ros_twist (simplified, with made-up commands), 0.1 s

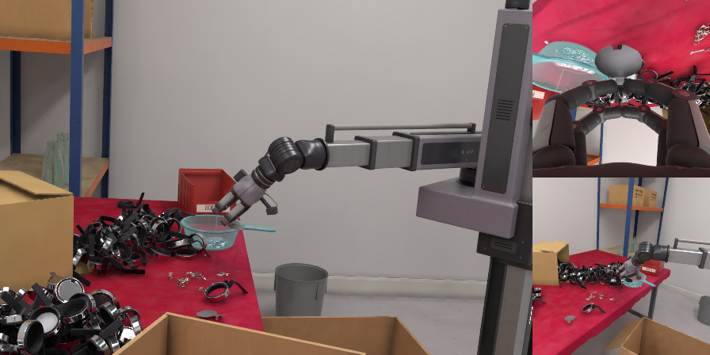R 439 736 114, 62 22 -75, -33 94 0, 5, tips 18 -11 131, 18 10 131, -18 6 129, -18 -6 129. Camera -774 2070 606, 61 -76 -20, -77 -64 7

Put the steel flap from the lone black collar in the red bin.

twist: {linear: {x: 0.002, y: 0.000, z: 0.120}, angular: {x: 0.06, y: -0.17, z: 0.00}}
gripper: {position: 0.000}
thumb: {thumb_x: 0.000, thumb_y: 0.000, thumb_z: 0.000}
index: {index_x: 0.000, index_y: 0.000, index_z: 0.000}
middle: {middle_x: 0.000, middle_y: 0.000, middle_z: 0.000}
ring: {ring_x: 0.000, ring_y: 0.000, ring_z: 0.000}
